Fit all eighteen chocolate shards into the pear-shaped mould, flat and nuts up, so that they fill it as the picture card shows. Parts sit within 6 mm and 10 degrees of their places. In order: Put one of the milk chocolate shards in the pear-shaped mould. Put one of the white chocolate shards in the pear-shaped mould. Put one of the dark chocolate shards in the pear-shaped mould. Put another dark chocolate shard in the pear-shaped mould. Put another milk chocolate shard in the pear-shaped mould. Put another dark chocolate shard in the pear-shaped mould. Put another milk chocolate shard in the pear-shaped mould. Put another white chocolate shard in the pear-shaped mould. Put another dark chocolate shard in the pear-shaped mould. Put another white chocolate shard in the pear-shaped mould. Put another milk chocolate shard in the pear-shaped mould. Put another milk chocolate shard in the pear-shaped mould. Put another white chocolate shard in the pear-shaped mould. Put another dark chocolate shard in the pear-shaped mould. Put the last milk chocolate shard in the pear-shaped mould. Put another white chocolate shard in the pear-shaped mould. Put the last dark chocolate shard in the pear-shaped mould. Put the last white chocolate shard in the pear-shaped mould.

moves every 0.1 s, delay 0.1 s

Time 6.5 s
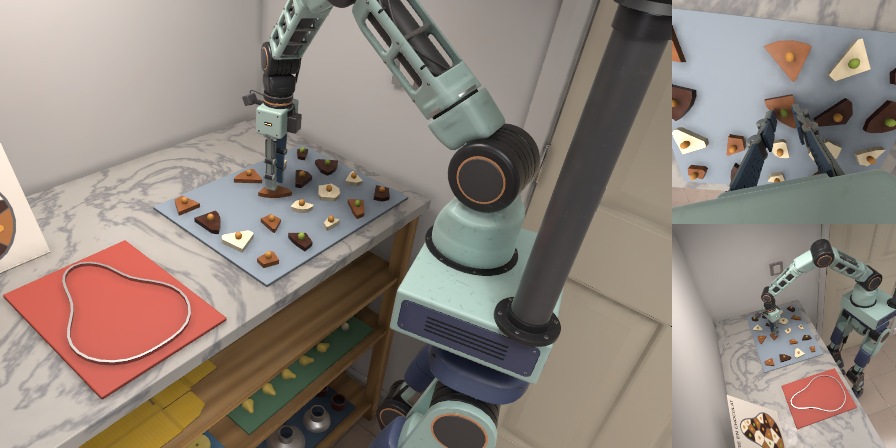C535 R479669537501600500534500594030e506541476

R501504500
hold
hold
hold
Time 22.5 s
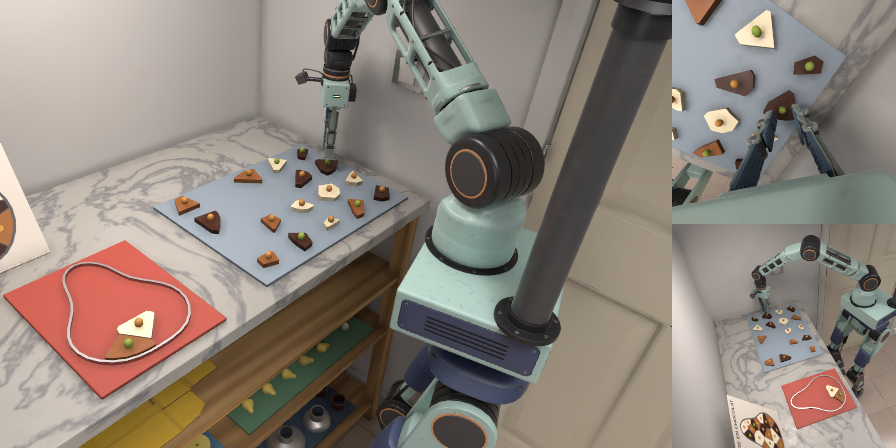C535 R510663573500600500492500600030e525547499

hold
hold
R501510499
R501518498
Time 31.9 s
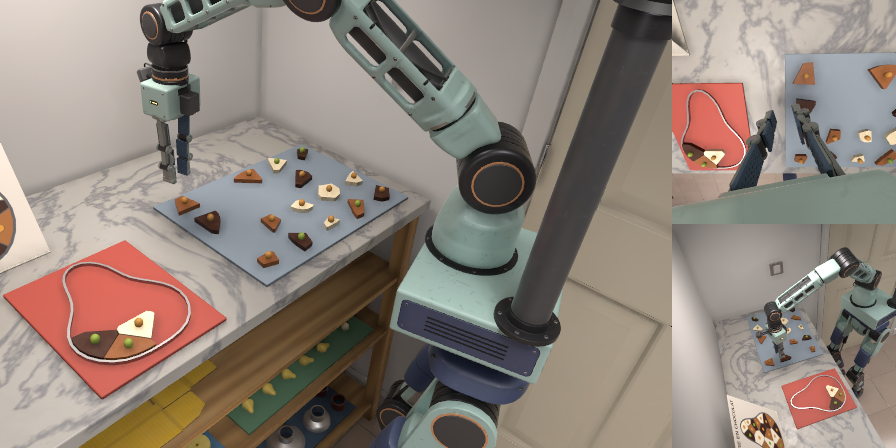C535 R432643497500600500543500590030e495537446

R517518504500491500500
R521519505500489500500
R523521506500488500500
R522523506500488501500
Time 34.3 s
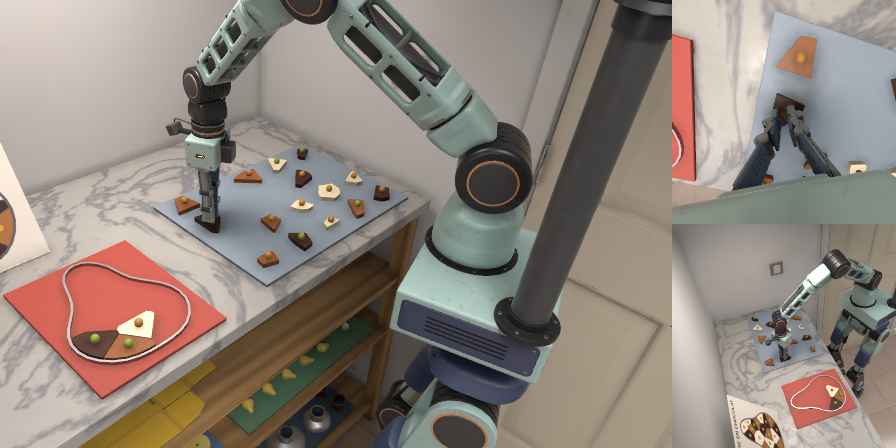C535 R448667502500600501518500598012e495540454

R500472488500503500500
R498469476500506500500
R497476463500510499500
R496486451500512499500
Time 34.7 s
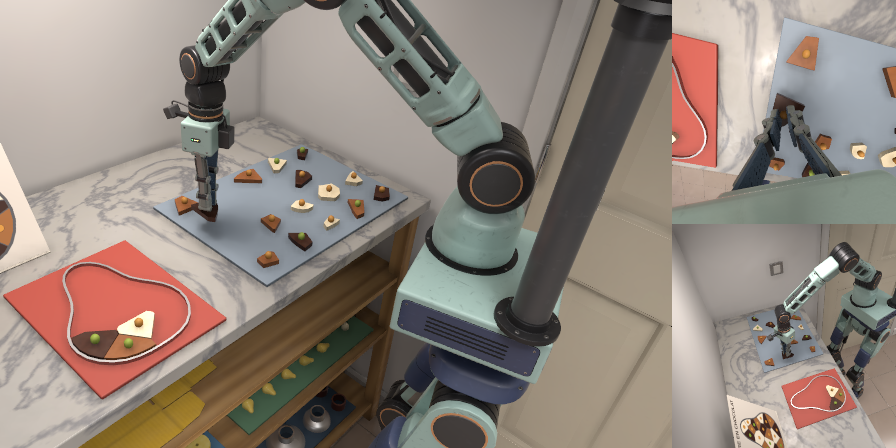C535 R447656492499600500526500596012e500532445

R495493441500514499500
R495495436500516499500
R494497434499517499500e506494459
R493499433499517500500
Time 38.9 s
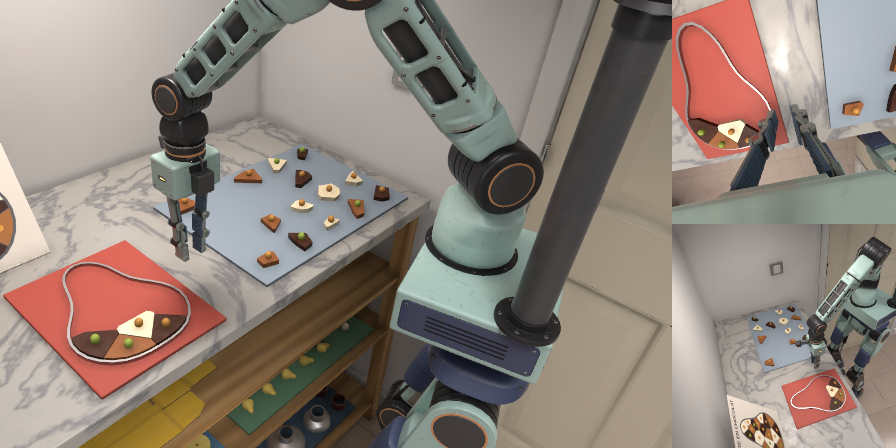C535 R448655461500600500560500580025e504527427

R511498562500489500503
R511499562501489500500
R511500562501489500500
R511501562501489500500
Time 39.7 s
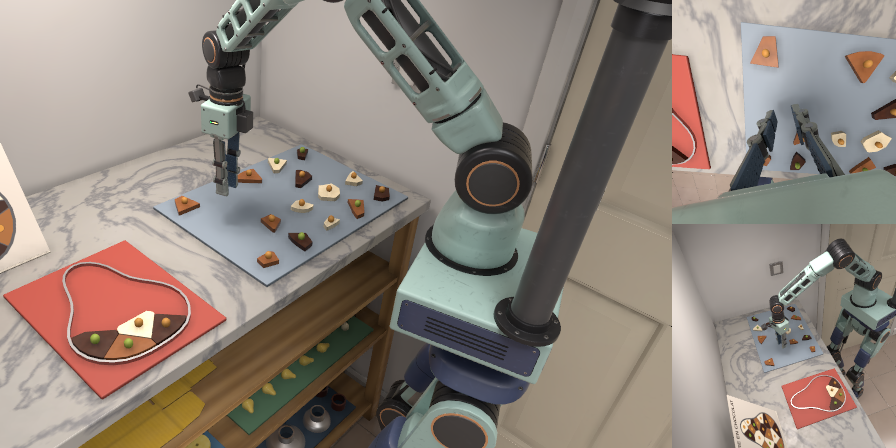C535 R457656515500600500531500595028e501536461

R511506563501489501500e500524539
R510507557501491501500
R509508550501492500500
R507511539501493500500
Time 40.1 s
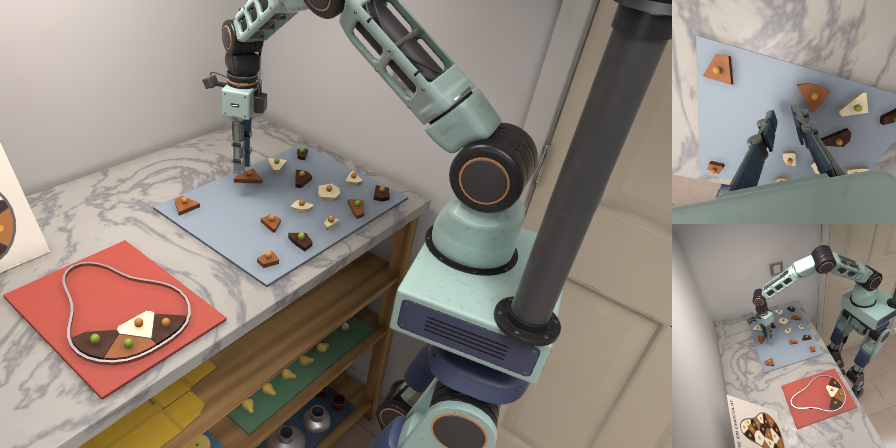C535 R461658541501600500515500599028e501547477

R506513529501495501500
R502510515
R500505504
R499502500501500500500
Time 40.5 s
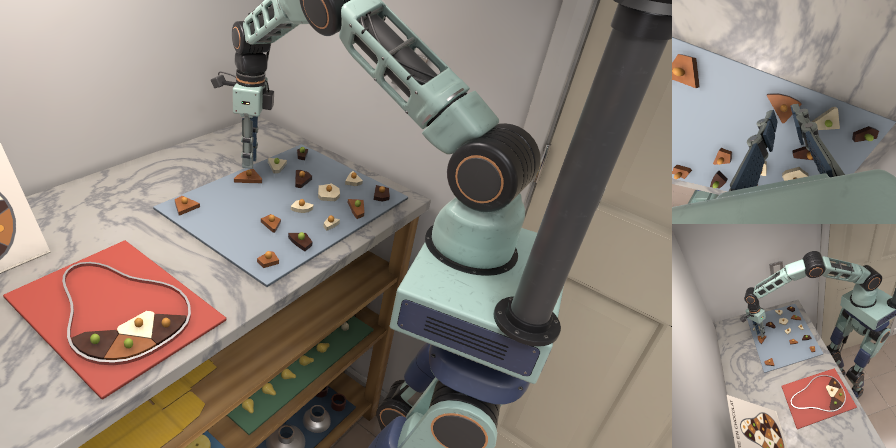C535 R462663552500600500509500600028e502553484

hold
hold
hold
R500509500
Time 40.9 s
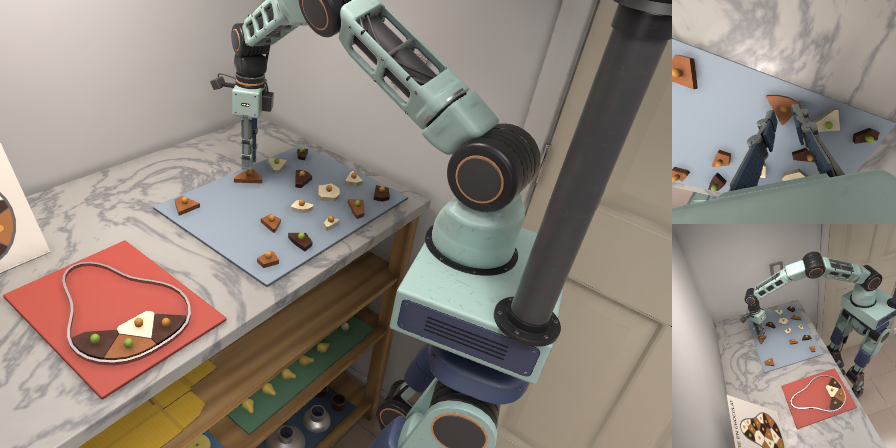C535 R462663551501600500509500600028e502553483

R500518500
R500518500
R500511499500500500472
hold
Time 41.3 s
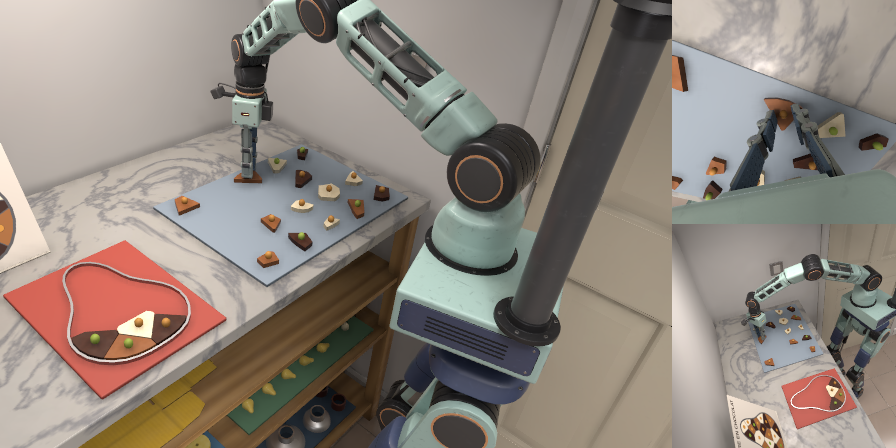C535 R462670551501600500509500600027e501556485

hold
R500500500
hold
hold
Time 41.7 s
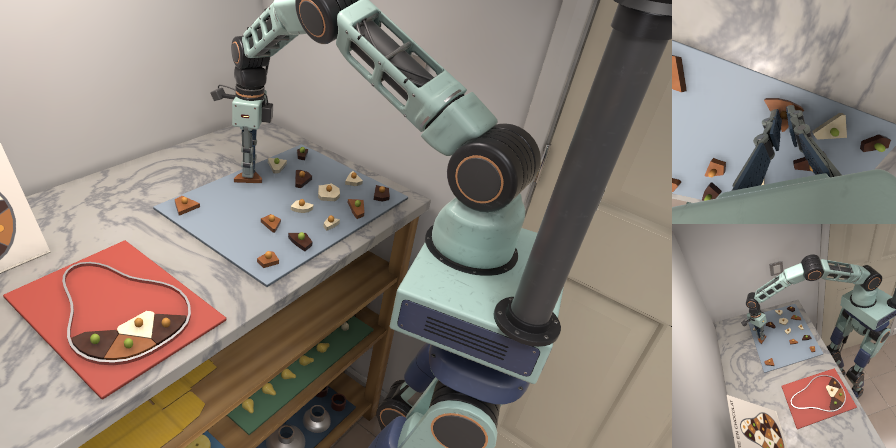C535 R462670551501600500509500600013e501557485

R500498500
R500490500
R500481498500501500500
R498474489500505500500
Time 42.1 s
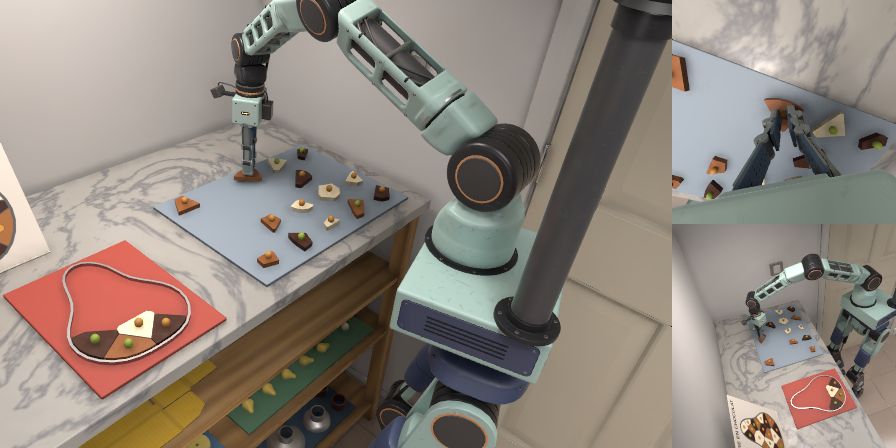C535 R462666551500600500510500600012e501554484

R496472478500511500500
R493478464500518500500
R491487453499523499500e491478462
R489492444499528499500
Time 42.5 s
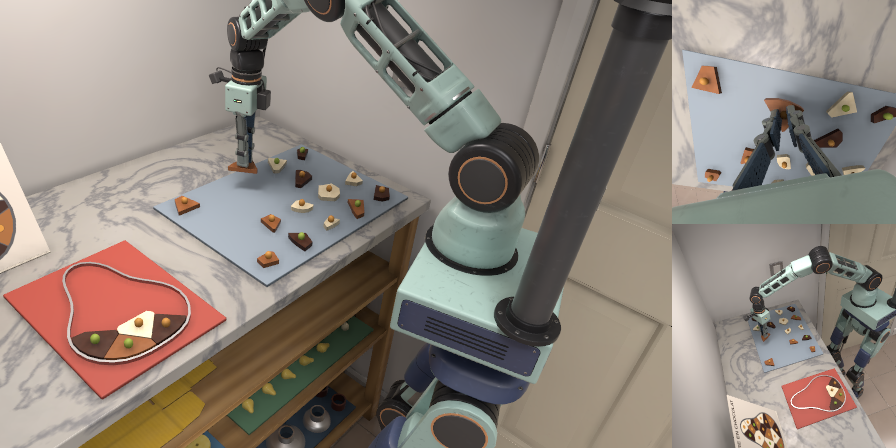C535 R460657537500600501534499594012e501543471

R487494438499531499500
R488495437499532499500
R488496437499532499500
R488498436499533499500
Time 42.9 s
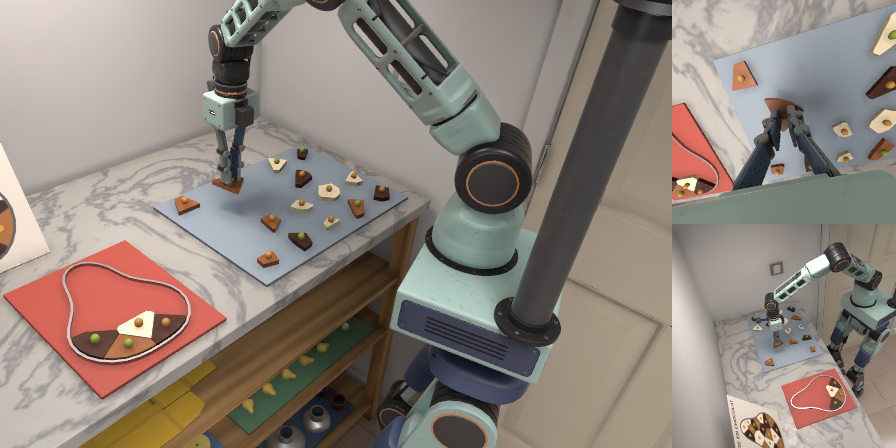C535 R455654510500600501574500568012e499534451

R488499437499532500500e497492454
R488500438499532500500
R487501437499533499500
R488502437499533499500
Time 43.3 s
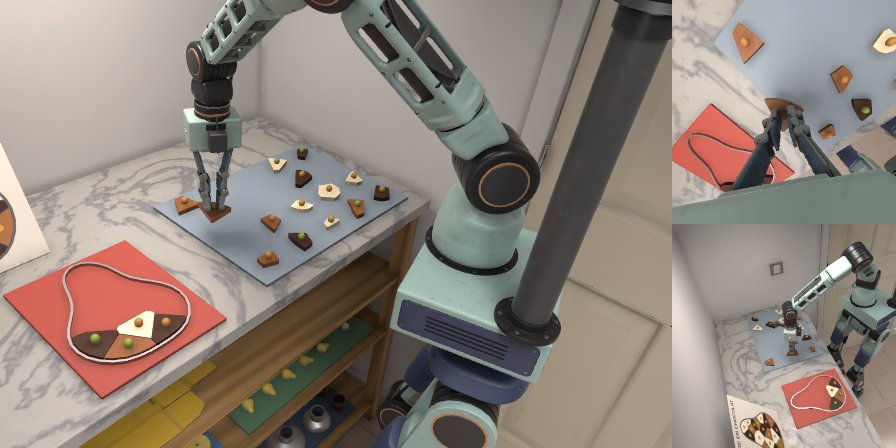C535 R450654483499600501597501525012e499531431

R488504436499533499500
R488505436500533500500e503505453
R489506438500532499500e504508453
R489507443500529499500e504510458
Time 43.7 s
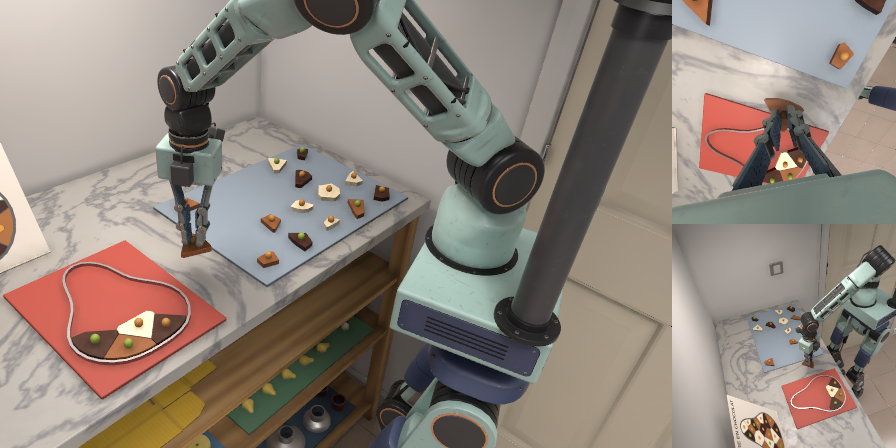C535 R445656455499600501597501476012e501533410

R490509451500526500500
R492512461500521500500
R495514471499515500500
R497517485499508500500
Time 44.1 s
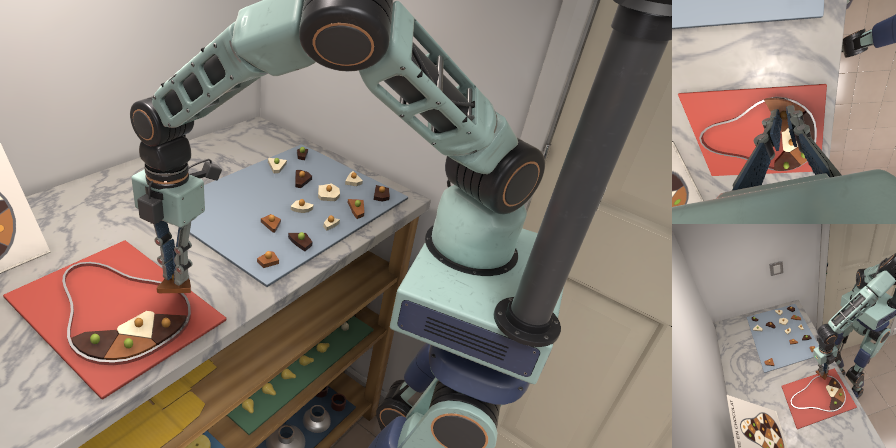C535 R442661437500600501585501447012e502538398

R499518496
R500513500
R500506500
hold
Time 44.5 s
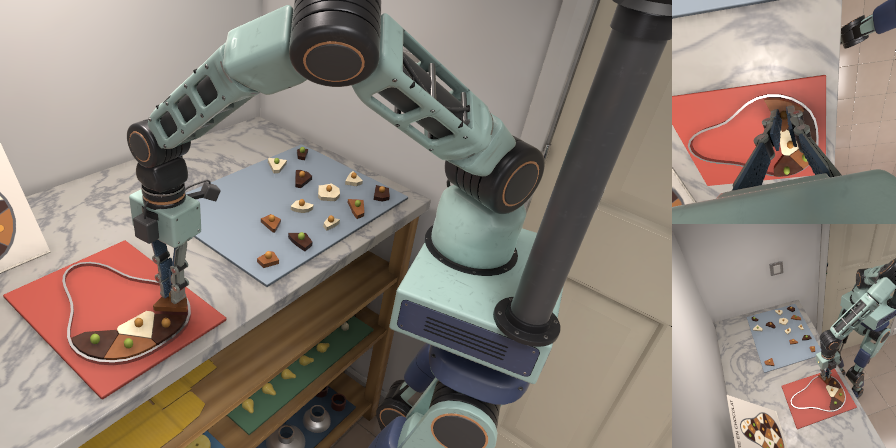C535 R442666436500600501584501445012e500541398

hold
hold
R500500501
R500500502500501500500
R500501501
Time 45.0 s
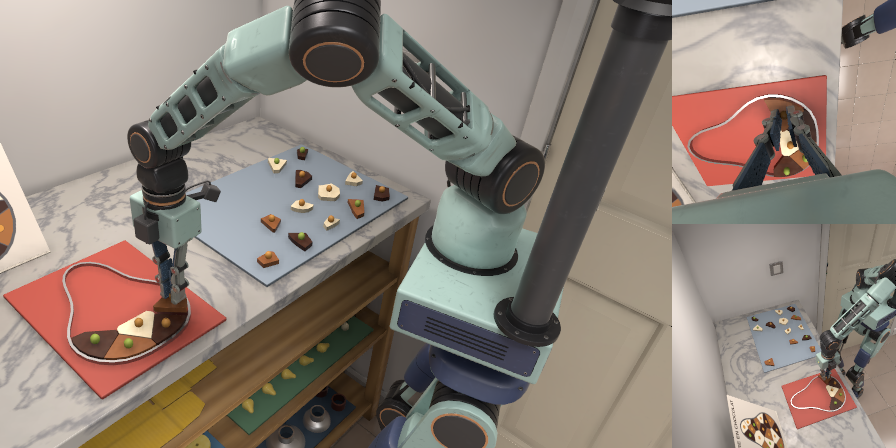C535 R442666436500600501584501445012e500541398

R500502500
R499502499
R499502499
R499503499
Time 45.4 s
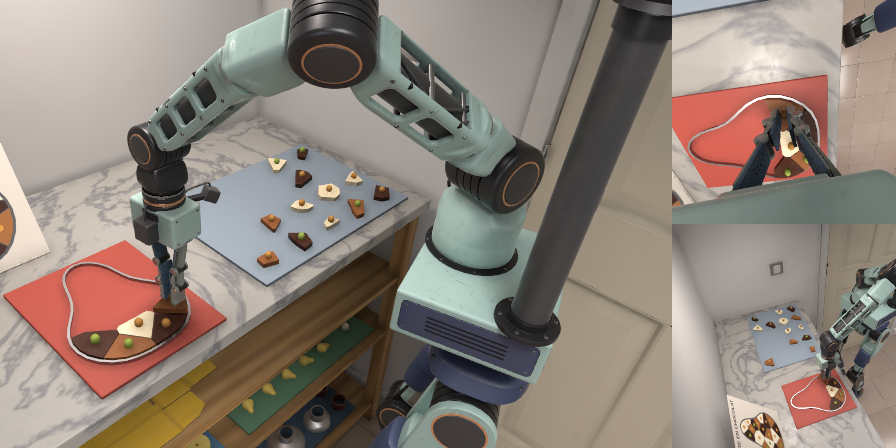C535 R441667436500600501583501445012e499542398

R500505499500501500500
R501505499500502500500
R502504499500503500500
hold
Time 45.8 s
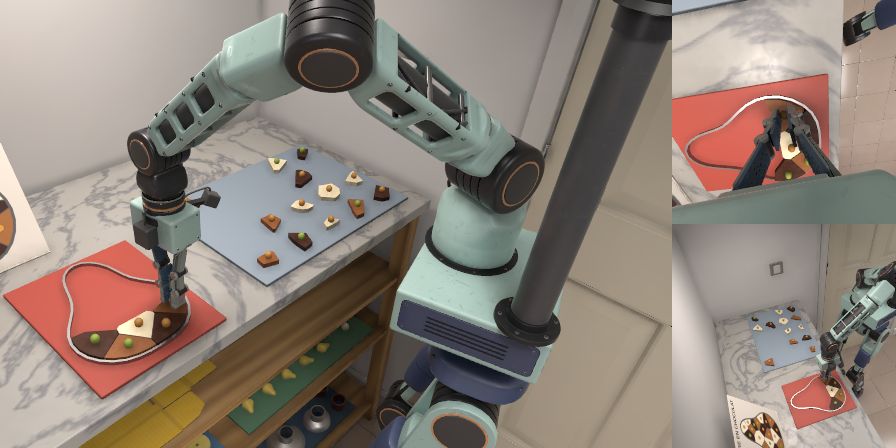C535 R442669436500600501582501442012e499543398

hold
hold
R500500500500500500510
R500500500500500500508
hold
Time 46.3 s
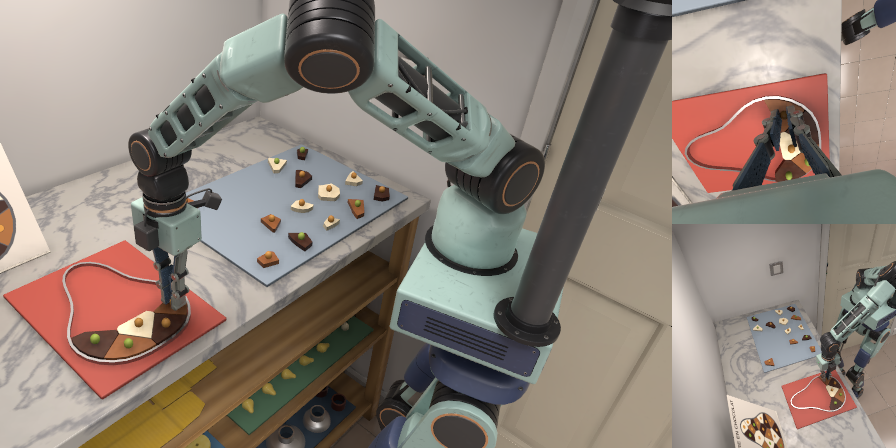C535 R442669436500600501582501442016e499543397

hold
R500499500
R500491500
R501482501
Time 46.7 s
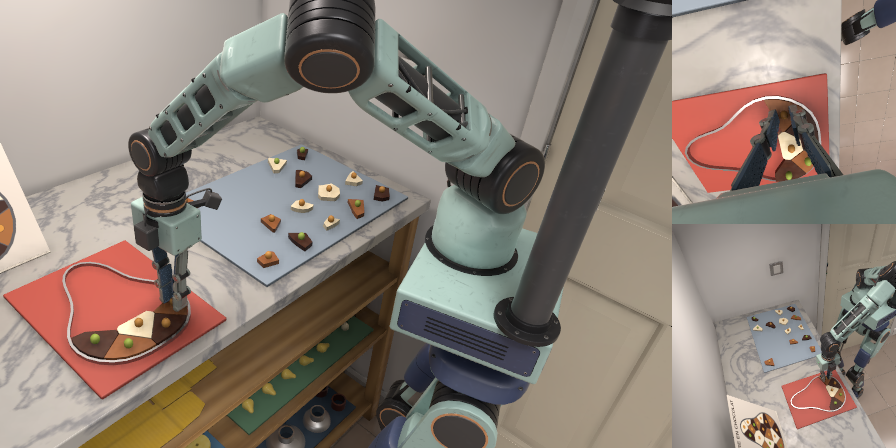C535 R442667436500600501582501442021e499542397

R505475510
R510474520500500500503
R515480533500501500500e506486513
R519489542500501500504e501490518
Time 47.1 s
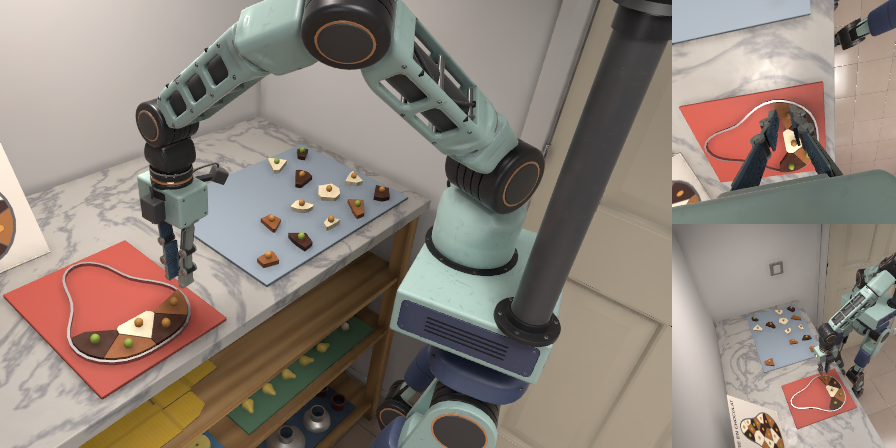C535 R446658444499600501581501442024e503535401

R522494551e498491525
R525494556500501499500
R527495557
R526496558500501500500
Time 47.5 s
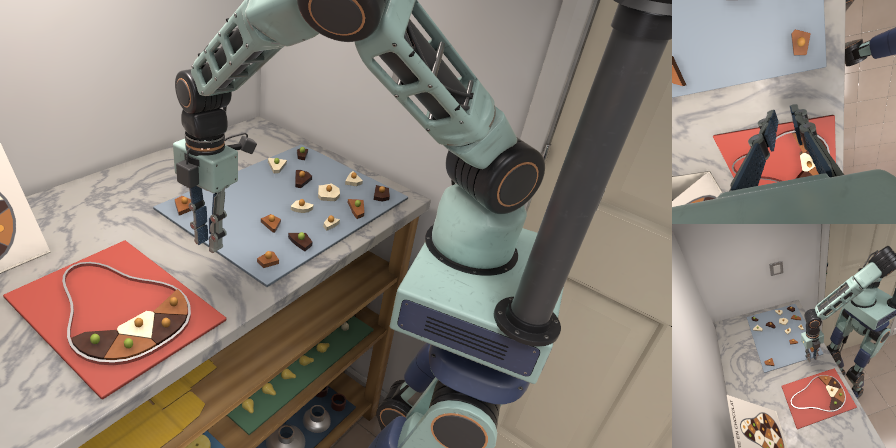C535 R456655467500600501581501441025e502531414

R526498558500502500500
R526499557501502500504
R526499557e494504533
R527500558501501500500e494507535
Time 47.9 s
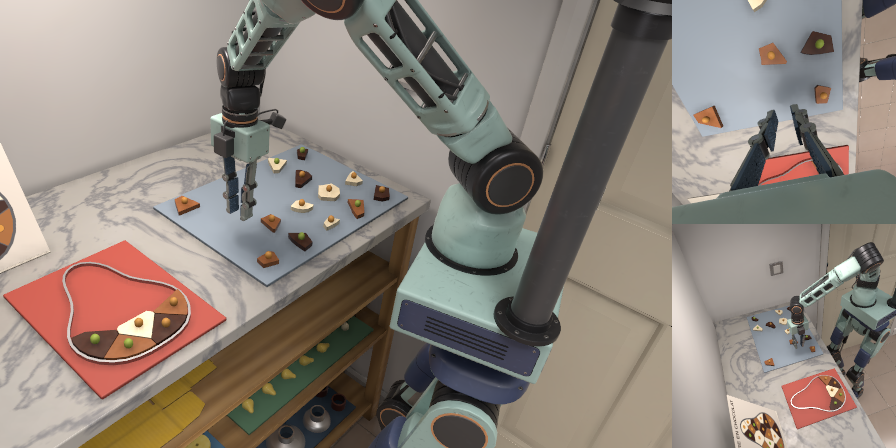C535 R467654493500600501579501439029e499531429

R527501558
R526502559500501500500
R526503557500502500500
R527505558
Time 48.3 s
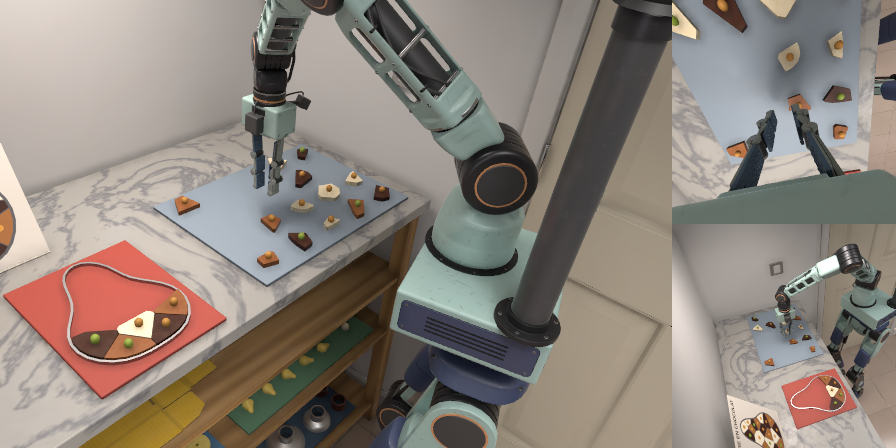C535 R478655518500600500578500438029e497536448

R526505558501501500500
R526506558501501500500e501519542
R525507554501502500500e502521540
R522509547
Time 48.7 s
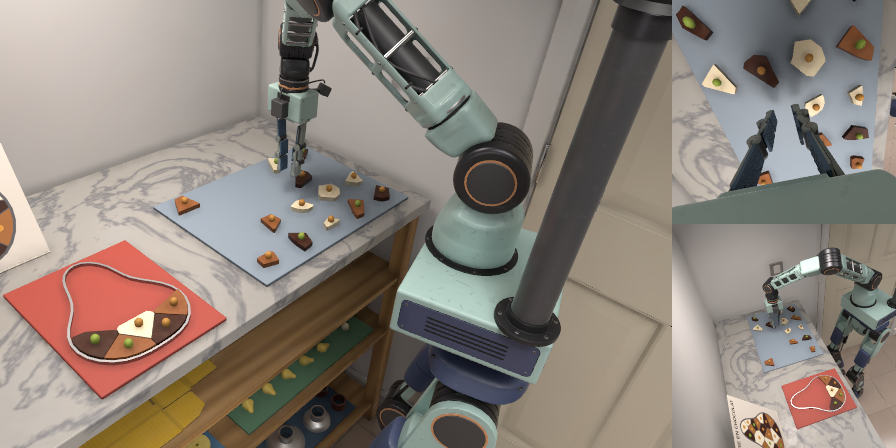C535 R490658545501600500577499436029e497544467

R517511536
R512512526
R505510513
R501506504
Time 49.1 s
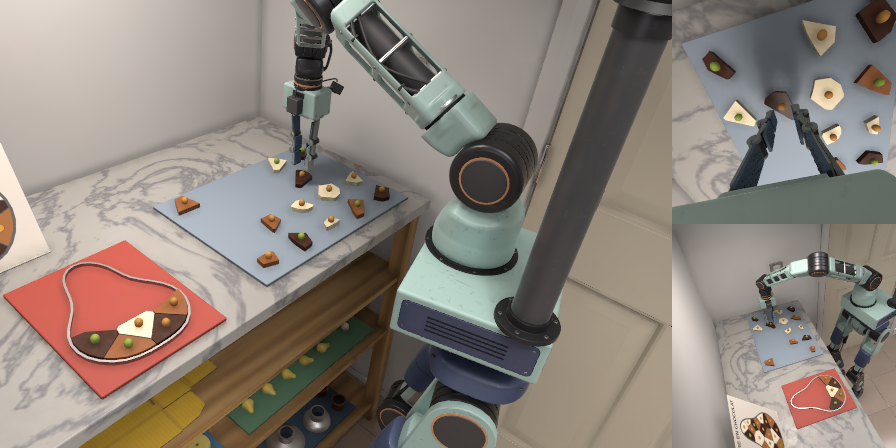C535 R495663555501600500577499436029e499550477

R500502500
hold
hold
R500508500
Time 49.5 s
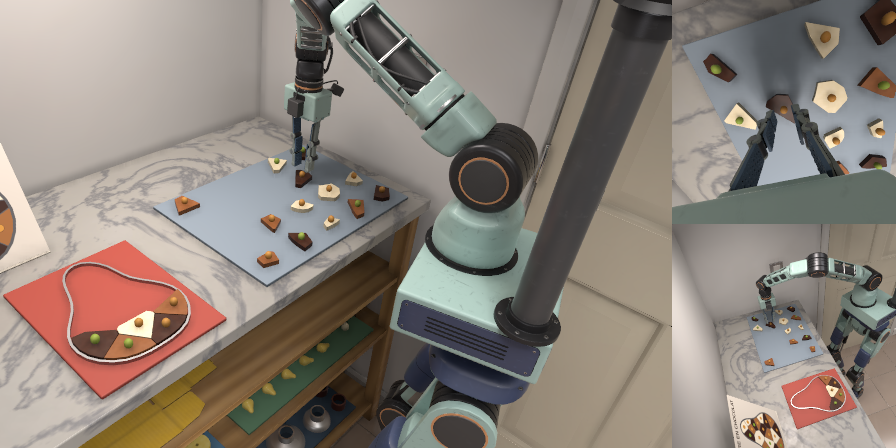C535 R495663555501600501577500436029e499550477

R500516500
R500516501
R500510501500501500471
hold
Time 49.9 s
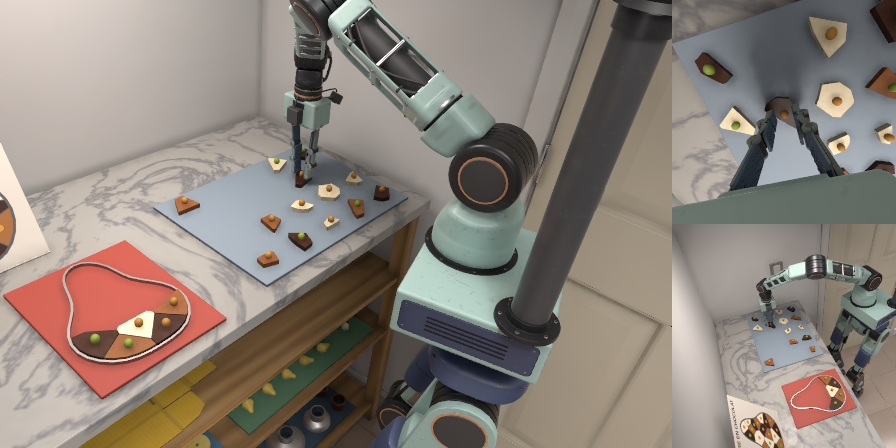C535 R495669555501600501576500436027e498554479

R500501499
hold
R500500500
hold
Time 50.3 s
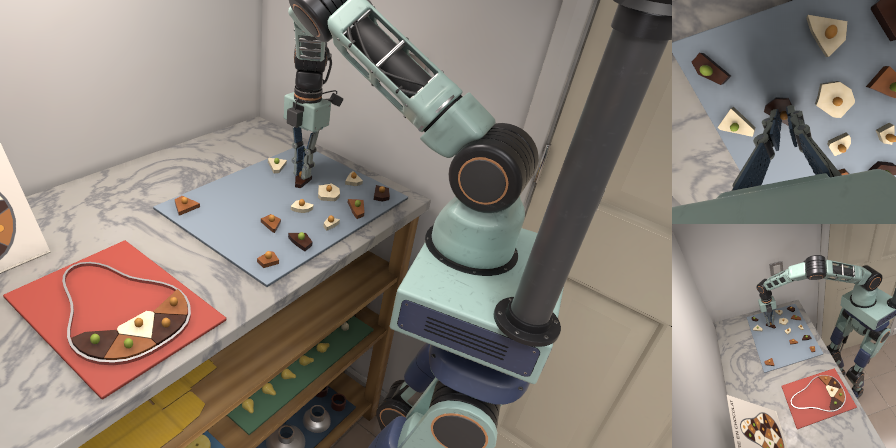C535 R495669555501600501576500435013e498554479

R500499500
R500490500
R499480499500499500500
R495474490500493500500
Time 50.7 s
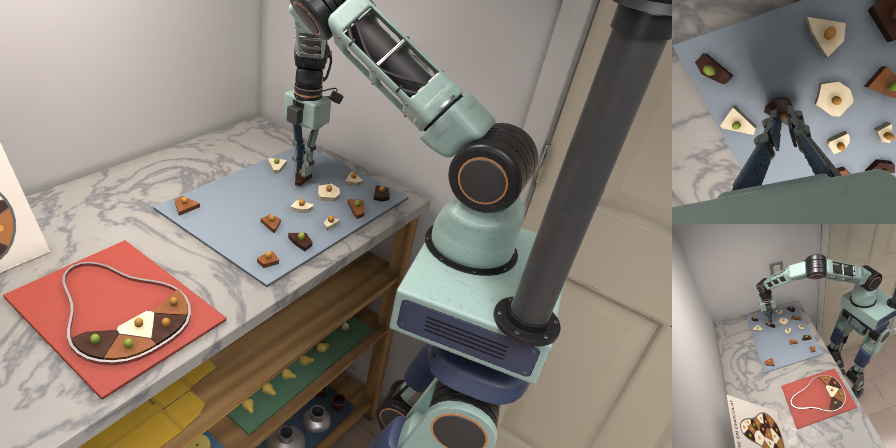C535 R495665555501600501577500436012e499551478

R489473480500486500500
R482479468500479500500e499477471
R477487459500473500500
R472493450500467499500
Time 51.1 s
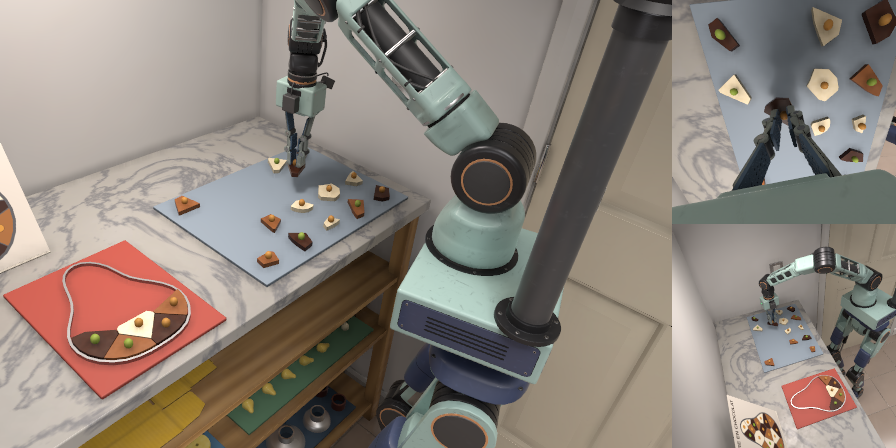C535 R488656542500600502592501461012e500541466

R469493445499463499500
R469495445499462500500
R469496444499462500500
R470497444499463500500e504486470
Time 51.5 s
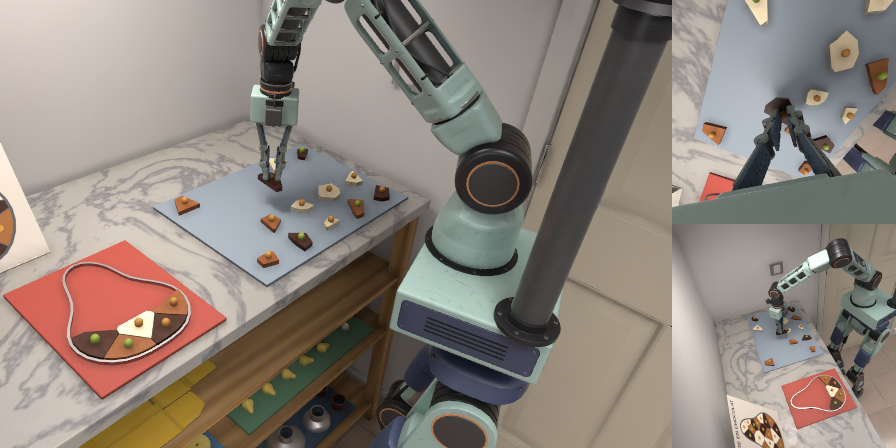C535 R475654518500600501599500516012e503531452

R469497444499462500500e504488472
R468499444500462500500
R469499445500464500500
R470500445499464500500
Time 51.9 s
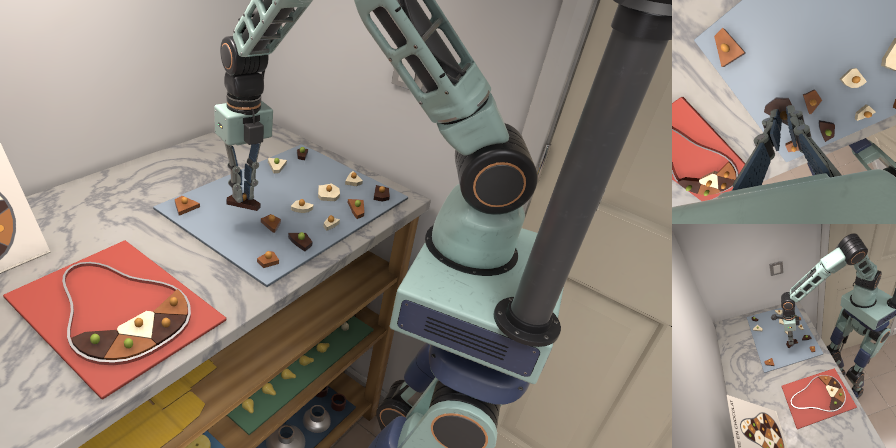C535 R462654494500600501575499566012e505527441

R469501444499462500500
R469503445500463500500
R469504445500463500500
R469505444500463500500
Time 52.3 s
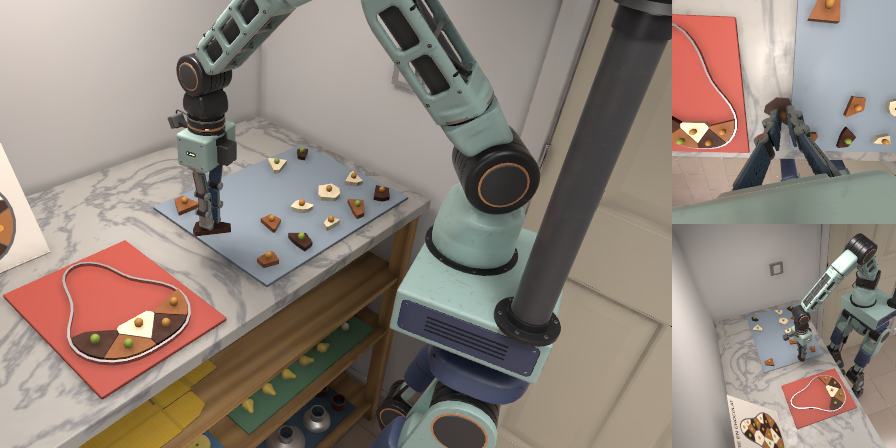C535 R449655469501600501526499596012e505526433

R469505446500464501500e492507482
R472506449500466501500
R475508454499469501500
R480510466499476501500
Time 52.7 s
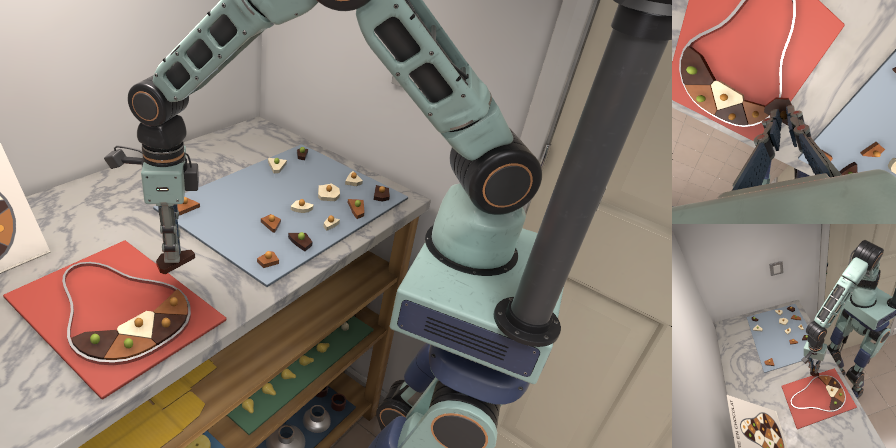C535 R437658446500600502476498597012e501530426

R486513476500483500500
R492516487500492500500
R498518495
R500513500499500501500
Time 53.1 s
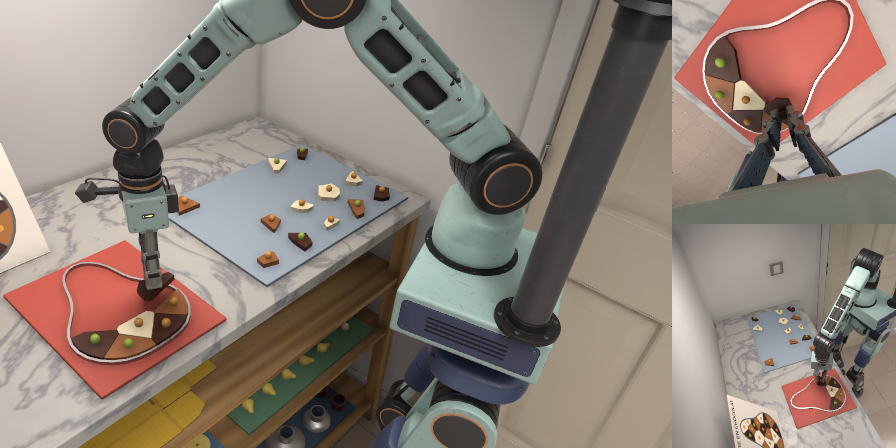C535 R433665439500600502460499592012e497535424

R500505501
R500501501
hold
hold
hold
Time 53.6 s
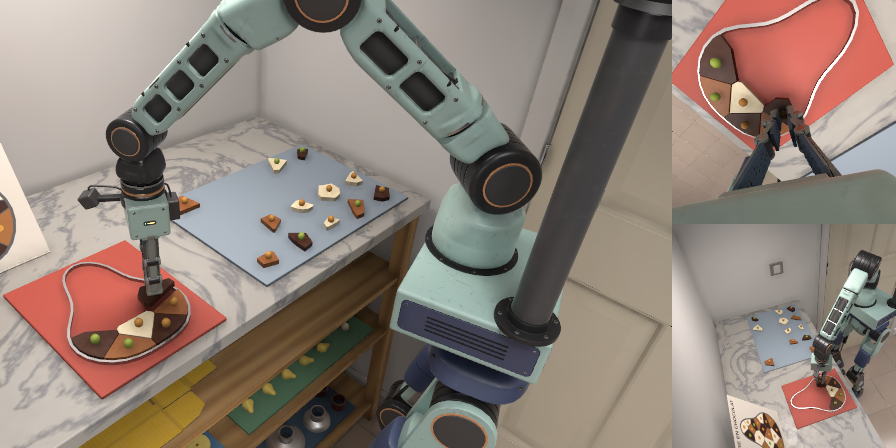C535 R433666440499600501461499592012e496535425

R501501499
R501502499
R501503499
R501503500
R500503500
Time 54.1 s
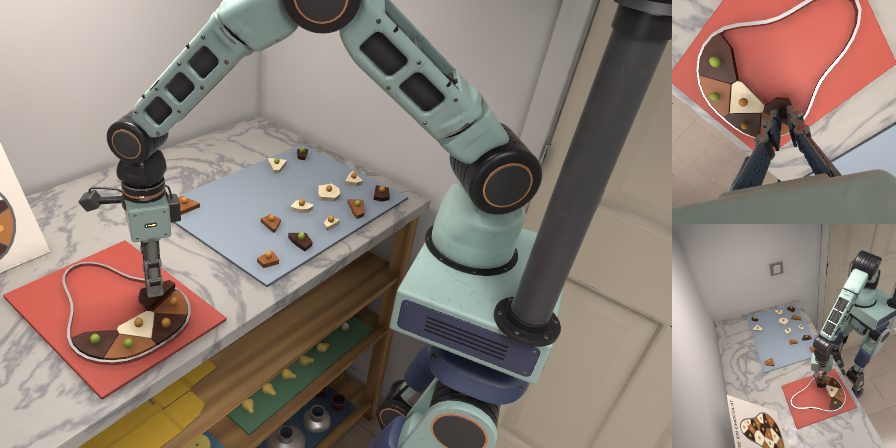C535 R433667439499600501461499592012e496536425

R500503499
R500504499
R500505499
R501505500
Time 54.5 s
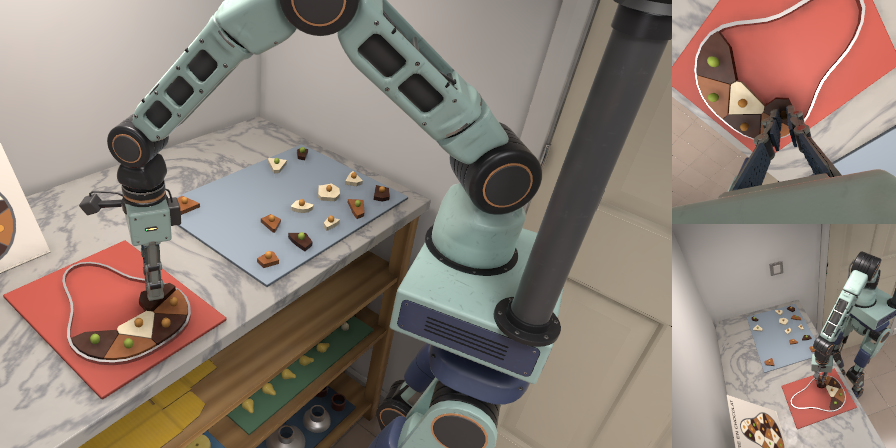C535 R433669439500600501461499592012e495537425

R502503500
R502502500
hold
hold
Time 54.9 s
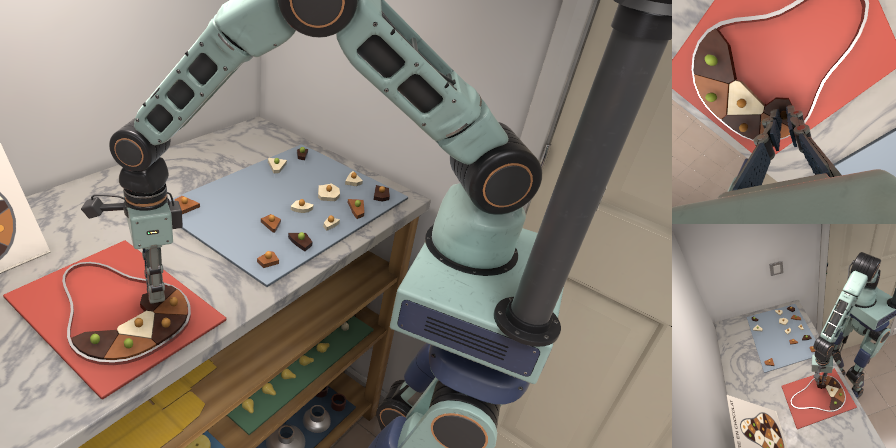C535 R434670439499600501460499592012e495537425

R500501500500500500510
R500501500500500500508
R500500500
hold
R500495500
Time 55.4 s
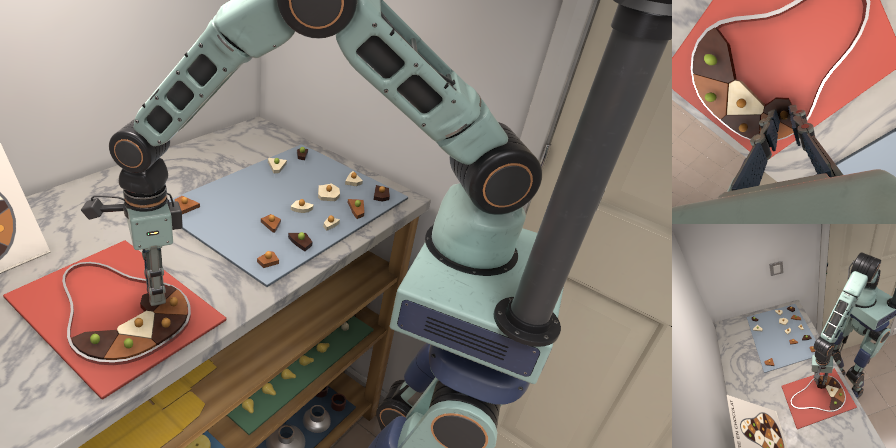C535 R434670439500600501460499592021e495537425

R500486500
R500477506
R500471517
R499472531500499500504
